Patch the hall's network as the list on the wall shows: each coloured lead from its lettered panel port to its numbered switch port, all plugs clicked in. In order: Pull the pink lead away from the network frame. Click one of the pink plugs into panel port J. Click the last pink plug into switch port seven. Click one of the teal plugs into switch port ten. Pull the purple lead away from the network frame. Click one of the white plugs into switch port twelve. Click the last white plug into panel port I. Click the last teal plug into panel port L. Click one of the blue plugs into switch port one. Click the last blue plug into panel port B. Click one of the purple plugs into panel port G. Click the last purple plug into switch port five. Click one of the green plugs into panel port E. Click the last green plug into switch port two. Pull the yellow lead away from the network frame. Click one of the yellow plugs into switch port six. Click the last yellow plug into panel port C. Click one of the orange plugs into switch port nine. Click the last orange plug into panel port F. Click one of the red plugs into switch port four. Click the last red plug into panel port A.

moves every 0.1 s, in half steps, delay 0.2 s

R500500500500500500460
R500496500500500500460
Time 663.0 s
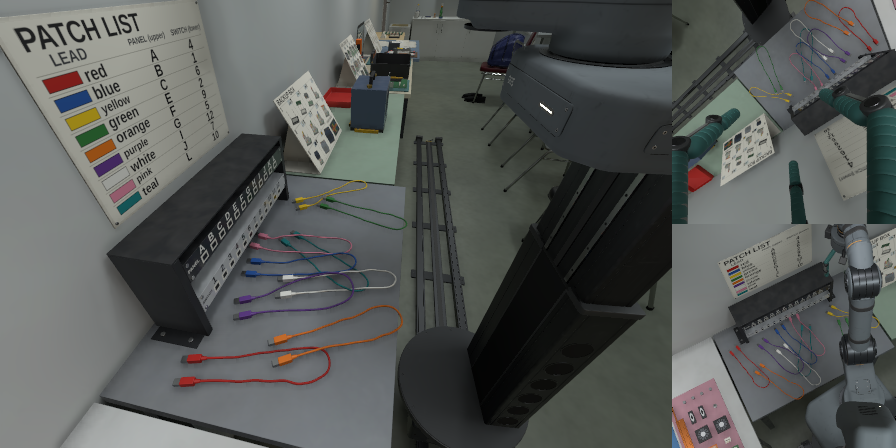C539 R493495444499600500488500401128e542426411

R500492500500500500460
R500492500500500500460
R500496500500500500460
R500500500500500500460
R500500500500500500460
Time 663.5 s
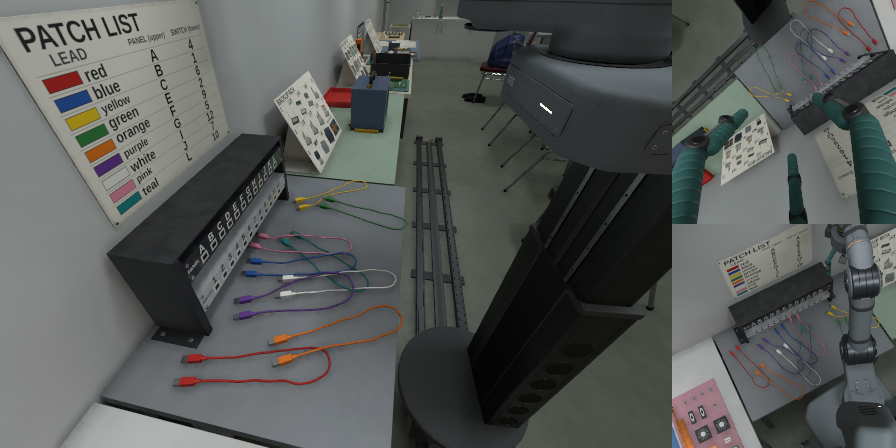C539 R493494444499600500488500401099e542426411

R500500500500500500460
R500500500500500500460
R500502500500500500460
R500510500500500500467e500510500
R500524500e500524500
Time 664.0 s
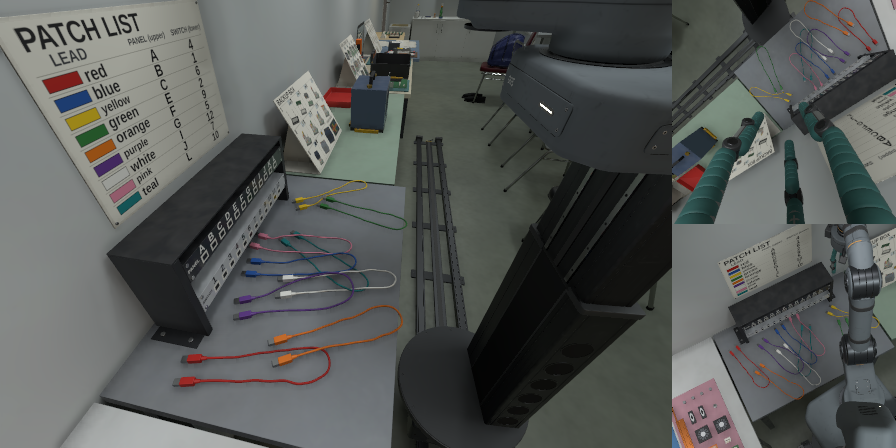C539 R493494444499600500488500401059e542426411

R500536500e500538500
R500544500e500542500
R500554500e500542500
R500550500e500542500
R500544500e500542500
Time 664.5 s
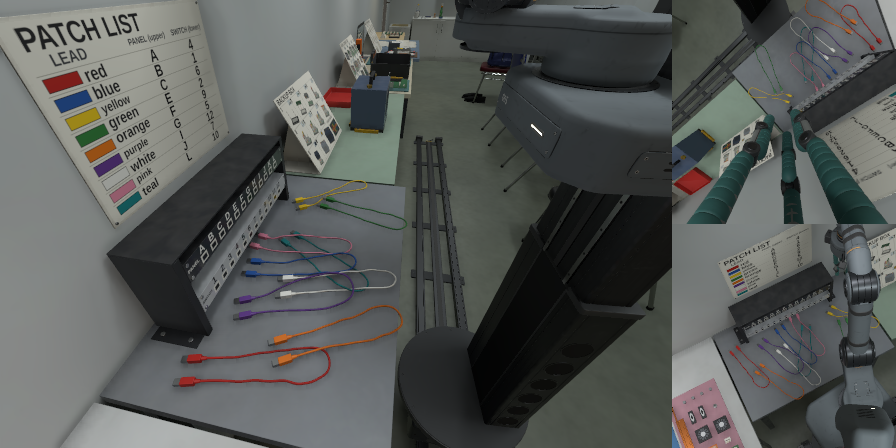C539 R493505444499600500488500401030e542435411

R500542500e500542500
R500542500e500542500
R500542500e500542500
R500538500e500542500
R500540500e500542500
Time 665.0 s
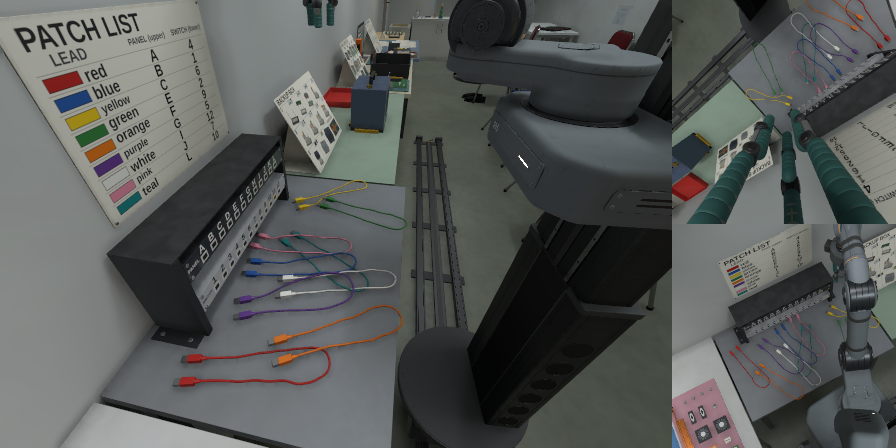C539 R493517444499600500488500401030e543447411

R500542500e500542500
R500544500e500542500
R500542500e500542500
R500542500e500542500
R500540500e500542500
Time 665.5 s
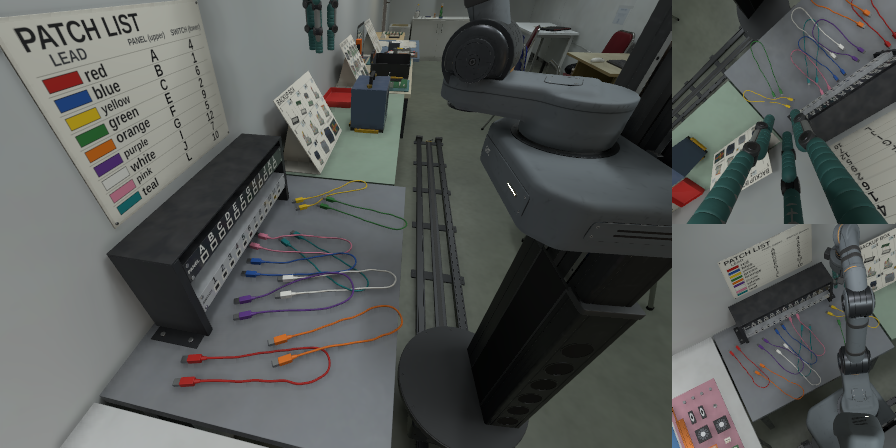C539 R493527444499600500488500401030e543456411

R500534500e500542500
R500522500e500536502
R500510500e500520502
hold
hold
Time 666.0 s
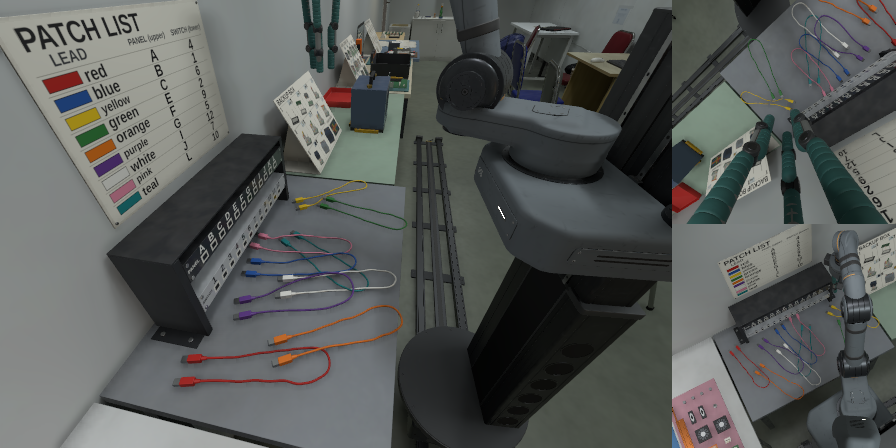C539 R493535444499600500488500401030e543467411

hold
hold
B500497500
B499489500
B497476500
B496462499
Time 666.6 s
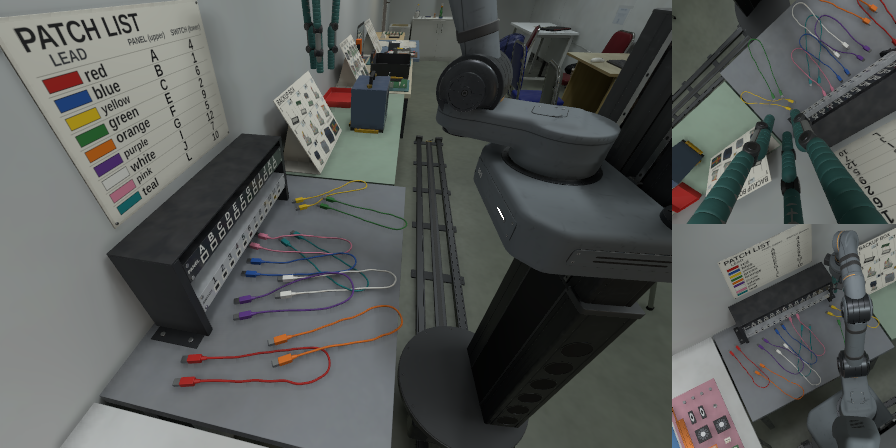C539 R493535444499600500488500401030e542467411

B496451499
B495444499
B494439499
B495438499
B495440500
